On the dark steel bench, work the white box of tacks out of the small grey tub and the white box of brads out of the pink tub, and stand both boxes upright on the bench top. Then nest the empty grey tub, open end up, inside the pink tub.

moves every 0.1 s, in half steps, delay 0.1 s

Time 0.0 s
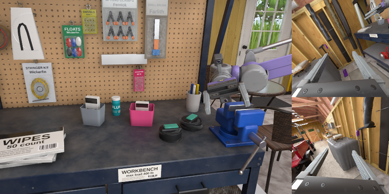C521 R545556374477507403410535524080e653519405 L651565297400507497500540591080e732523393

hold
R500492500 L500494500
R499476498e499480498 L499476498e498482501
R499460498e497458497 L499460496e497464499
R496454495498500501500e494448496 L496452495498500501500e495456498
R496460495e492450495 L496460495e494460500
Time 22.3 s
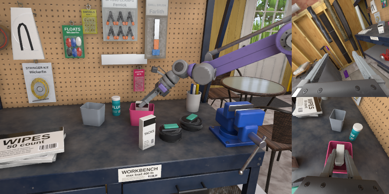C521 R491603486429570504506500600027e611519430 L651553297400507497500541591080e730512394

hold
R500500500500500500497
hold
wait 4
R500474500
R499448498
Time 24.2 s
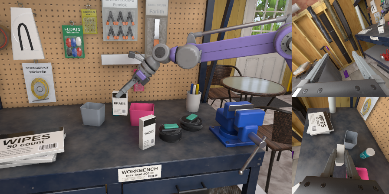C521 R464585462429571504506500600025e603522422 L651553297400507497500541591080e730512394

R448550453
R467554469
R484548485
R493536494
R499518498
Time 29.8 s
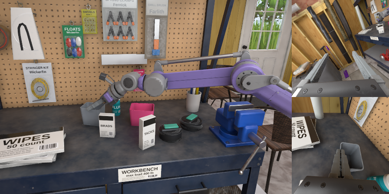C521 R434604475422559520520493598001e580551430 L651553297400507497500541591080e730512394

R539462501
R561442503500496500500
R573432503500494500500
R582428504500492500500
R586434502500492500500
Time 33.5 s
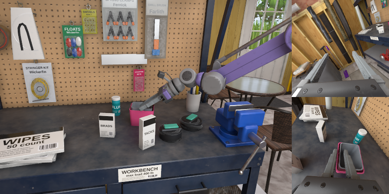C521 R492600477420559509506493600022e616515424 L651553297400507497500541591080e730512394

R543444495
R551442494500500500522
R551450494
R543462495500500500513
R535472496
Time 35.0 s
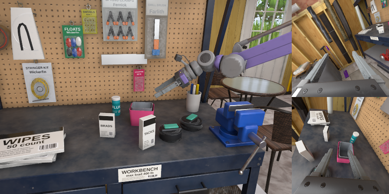C521 R507584475420559509506493600050e633508415 L651553297400507497500541591080e730512394

done
